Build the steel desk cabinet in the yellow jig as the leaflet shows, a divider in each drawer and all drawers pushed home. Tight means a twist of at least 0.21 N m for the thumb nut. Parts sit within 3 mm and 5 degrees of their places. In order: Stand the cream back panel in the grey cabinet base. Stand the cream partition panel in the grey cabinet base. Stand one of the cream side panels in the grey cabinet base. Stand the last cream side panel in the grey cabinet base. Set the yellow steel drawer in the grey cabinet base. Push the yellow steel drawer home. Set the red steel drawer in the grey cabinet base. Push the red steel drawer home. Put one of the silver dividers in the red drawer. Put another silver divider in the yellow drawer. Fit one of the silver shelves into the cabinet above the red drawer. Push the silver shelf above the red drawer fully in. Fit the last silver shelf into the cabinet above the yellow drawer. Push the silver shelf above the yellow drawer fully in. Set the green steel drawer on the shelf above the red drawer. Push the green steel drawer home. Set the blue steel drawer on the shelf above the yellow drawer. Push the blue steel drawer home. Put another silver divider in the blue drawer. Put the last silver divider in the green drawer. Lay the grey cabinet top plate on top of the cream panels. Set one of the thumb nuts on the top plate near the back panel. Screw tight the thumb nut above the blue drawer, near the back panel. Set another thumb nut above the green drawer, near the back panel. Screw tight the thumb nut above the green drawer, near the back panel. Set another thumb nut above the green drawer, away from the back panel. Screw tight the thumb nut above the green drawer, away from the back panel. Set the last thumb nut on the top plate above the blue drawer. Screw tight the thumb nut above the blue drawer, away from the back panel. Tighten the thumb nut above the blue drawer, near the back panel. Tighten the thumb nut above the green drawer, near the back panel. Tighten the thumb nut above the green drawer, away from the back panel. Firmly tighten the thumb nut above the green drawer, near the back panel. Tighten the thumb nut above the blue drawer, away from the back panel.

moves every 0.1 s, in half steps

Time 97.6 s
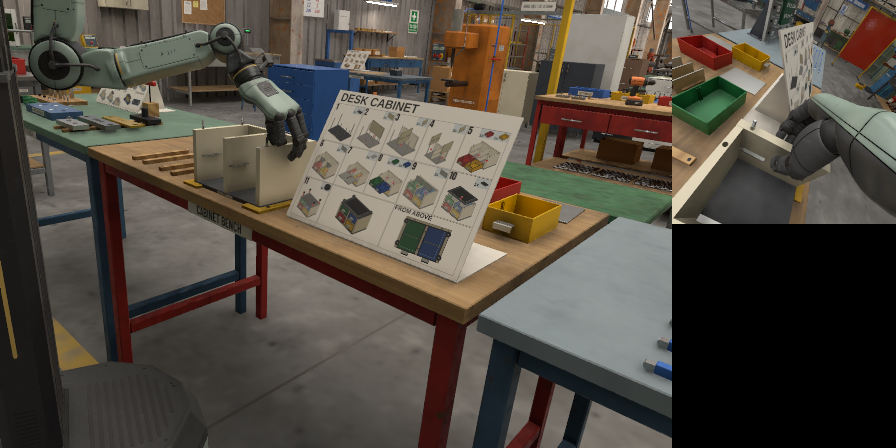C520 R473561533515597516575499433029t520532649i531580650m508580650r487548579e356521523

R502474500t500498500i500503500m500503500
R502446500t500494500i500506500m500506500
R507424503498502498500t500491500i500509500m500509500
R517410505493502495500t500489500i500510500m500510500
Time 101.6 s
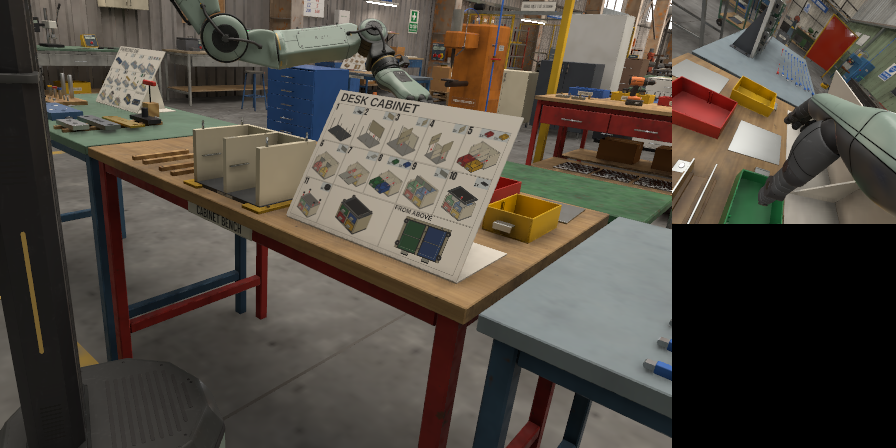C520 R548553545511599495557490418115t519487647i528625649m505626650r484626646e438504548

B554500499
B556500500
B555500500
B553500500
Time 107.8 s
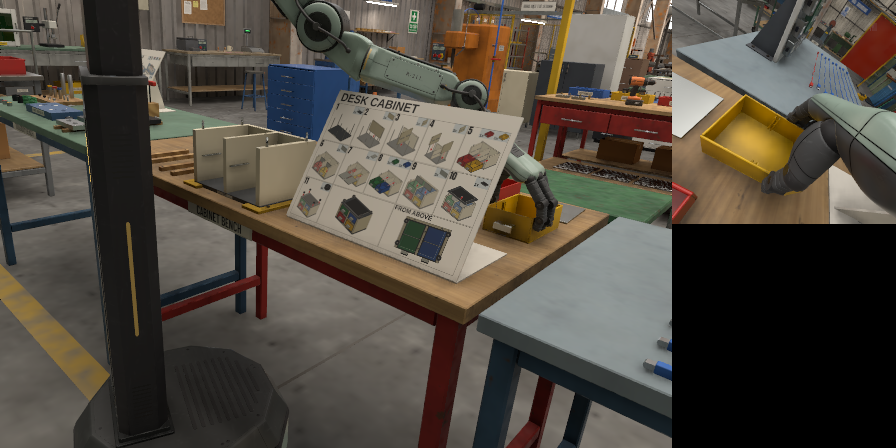C520 R599582506510599508573499432102t520499649i527622650m505618650r484618646e490495537

R501442504500498502500
R500412518502496508500
R492398534503496514500
R485394548503494514500
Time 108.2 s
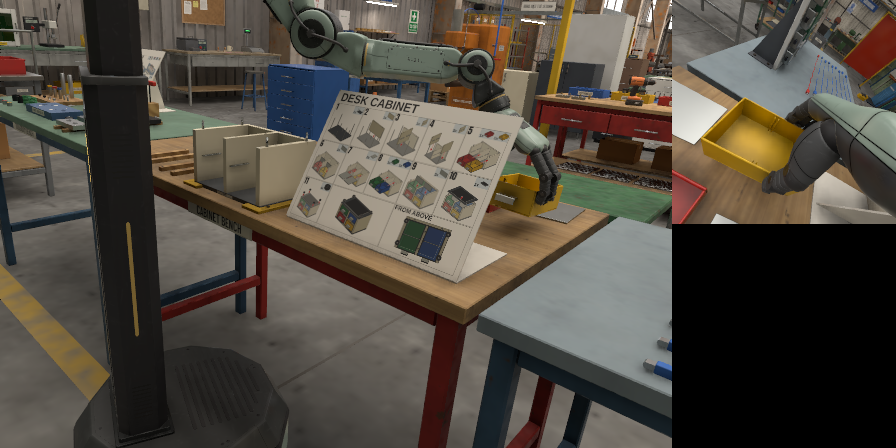C520 R598565510504599509574503433101t520500649i528621650m504619650r484619646e487499539

R478400555502490512500
R469406559502488508500
R461408561501488504500
R455412562500490500500i499479504m502484499r501492501
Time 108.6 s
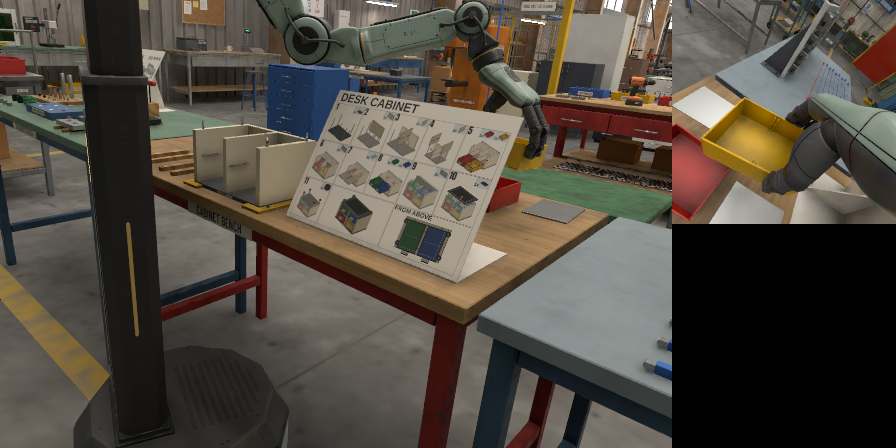C520 R591545522498600510579508439101t520500649i528621650m504619650r484619646e482503544

R451412563502490498500
R447414561501488496500
R445414562501486494500
R441412563503486493500
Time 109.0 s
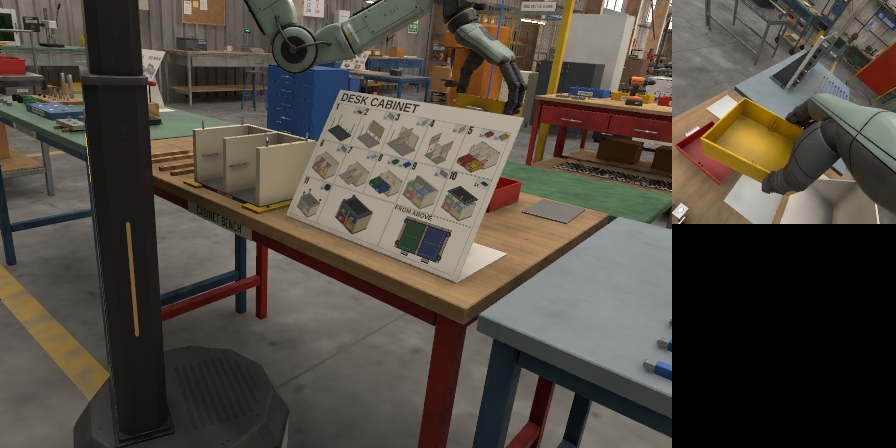C520 R580526536502600509584503446102t520500649i528622650m505619650r484619646e475508549

R441412564503488493500
R444416560503488493500
R452424554503488495500
R468448537502492500500
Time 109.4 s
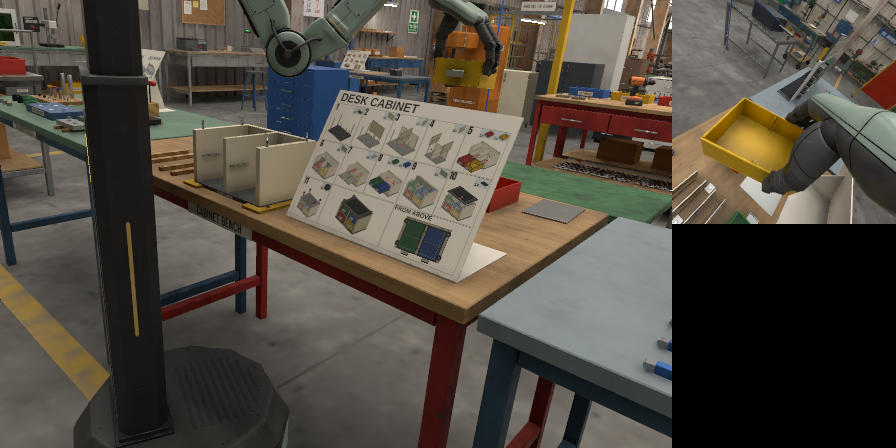C520 R568508549507599510589499453102t520500649i528622650m505619650r484619646e471510553

R489478514
hold
hold
hold
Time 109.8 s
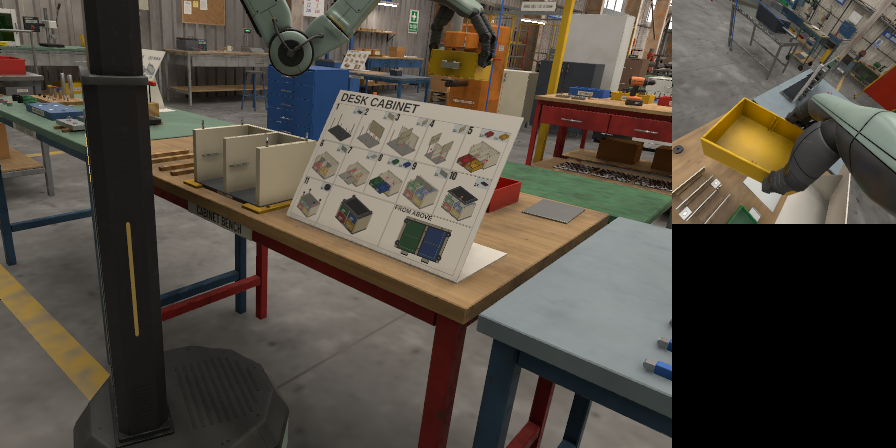C520 R567506551506599511589500455102t520500649i528622650m505619650r484619645e472509553

hold
R498496500
R498494500
hold
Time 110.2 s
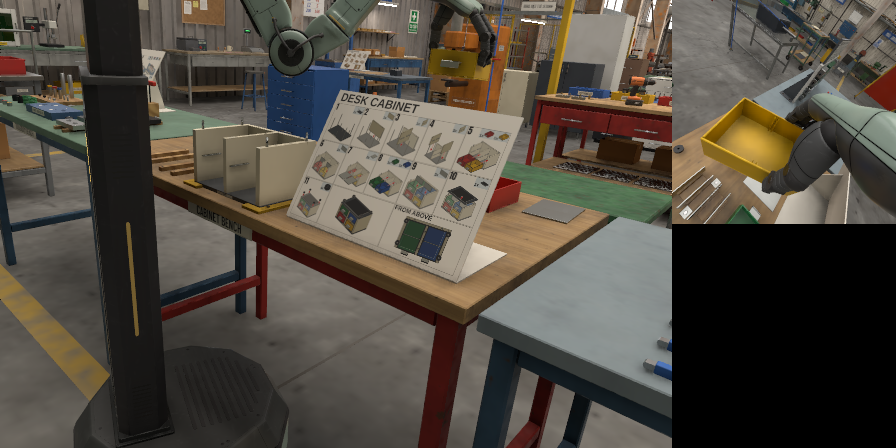C520 R566505551506599511589500455102t520500649i528622650m505619650r484619645e473509553

hold
hold
B498500498
B492500494
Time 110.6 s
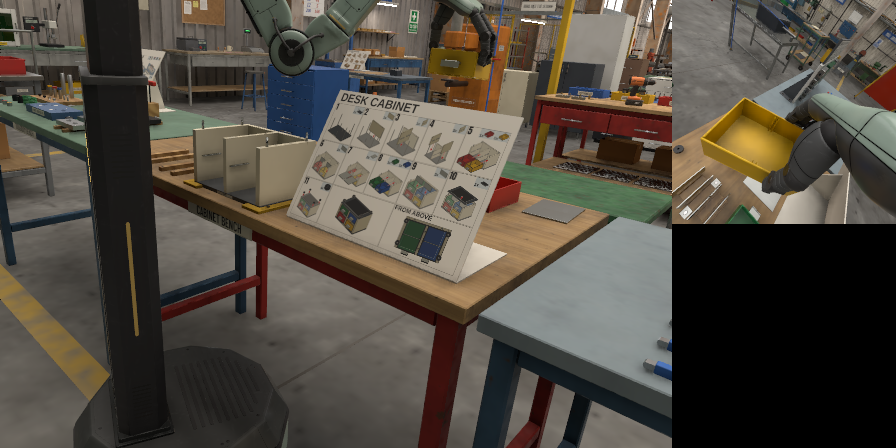C520 R566505551506599511589500454102t520500649i528622650m505619650r484619645e472509553

B485500489
B478500484
R493494497502500498500t500546496i498479504 B471501478
R495496497 B464501473
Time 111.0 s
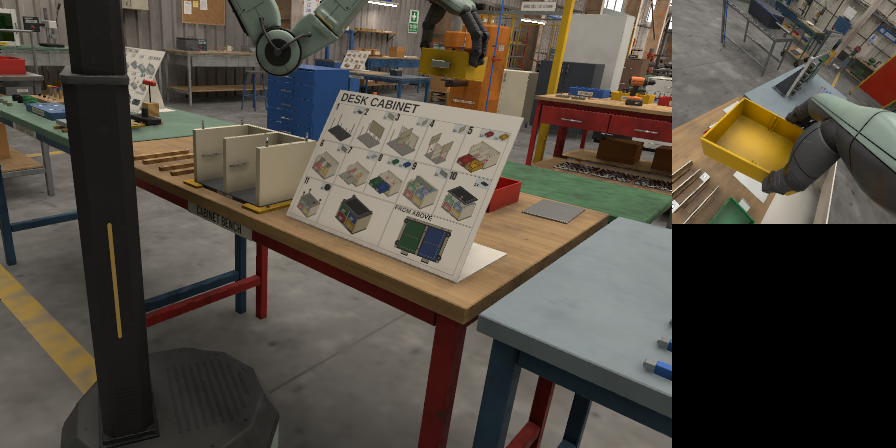C520 R558505539507599510587499450102t520500649i528622650m505619650r484619646e464509546

B459501471
B454501467
B449502462
R496496499 B445502459
